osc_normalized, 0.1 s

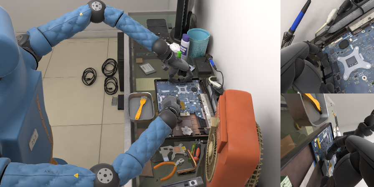R 681 145 16, 57 31 -76, -25 95 20, 21, tips 17 20 108, 26 72 109, 6 44 75, -13 40 66. L 724 344 13, 0 0 -100, -99 -15 0, 21, tips 17 -20 109, 26 -70 110, 6 -45 64, -14 -43 56. Camera 500 -556 823, 3 71 -70, 100 -4 0

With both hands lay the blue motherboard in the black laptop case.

[0.000, -0.001, 0.022, 0.000, 0.000, 0.000, 0.56, 0.000, 0.000, 0.000, 0.000, 0.000, 0.000, 0.000, 0.000, 0.000, 0.000, 0.000, 0.000, 0.000, 0.000, 0.000, 0.000, 0.000, 0.000, 0.87, 0.000, 0.000, 0.000, 0.000, 0.000, 0.000, 0.000, 0.000, 0.000, 0.000, 0.000, 0.000]
